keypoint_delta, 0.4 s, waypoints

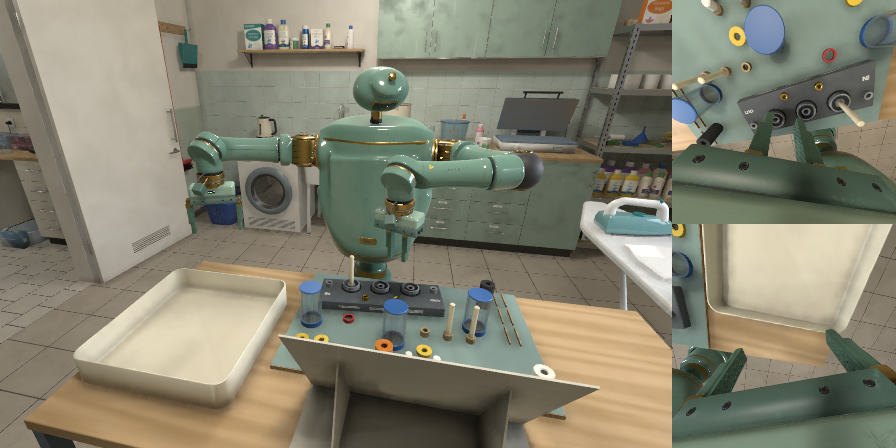R -325 387 875, -1 100 -1, -98 -1 -21, 110. L 157 420 777, 5 100 6, -80 0 60, 28. Base. Camera 1479, 0 40 92, 100 0 0

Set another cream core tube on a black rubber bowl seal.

R500500500 L614557399514498517514497517 B500500500
